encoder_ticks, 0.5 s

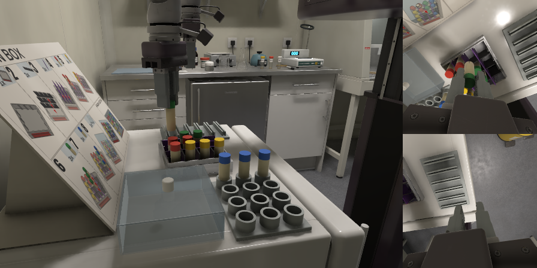R joints 3 36 33 89 0 22 -3, 451 -211 201, 0 0 -100, 1 -100 0, 22. L joints -19 66 16 60 0 38 -22, 538 29 146, 0 1 -100, -65 -76 0, 21. Torso joints 878. Base. Camera 577 602 276, -18 -92 -34, -98 20 0
2083,2455,2428,3058,2043,2295,2014,22,1837,2802,2230,2728,2043,2483,1801,21,878,0,0,2048

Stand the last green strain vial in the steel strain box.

2083,2456,2428,3057,2044,2295,2012,22,1835,2817,2224,2712,2046,2484,1789,17,878,0,0,2048
